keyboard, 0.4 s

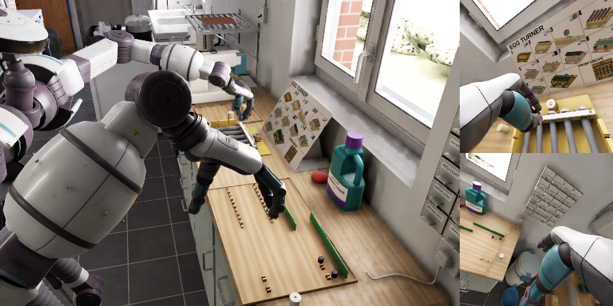R 11 442 540, 0 100 0, 100 0 4, 119, tips 21 -14 152, 30 130 154, 6 130 155. L 69 775 1609, 1 100 0, -82 1 -57, 7, tips 22 -46 153, 30 -72 154, 6 -73 154. Base. Camera 922, 0 52 85, 100 -1 0

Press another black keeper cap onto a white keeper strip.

L> a9 f6 w87 q7 x7
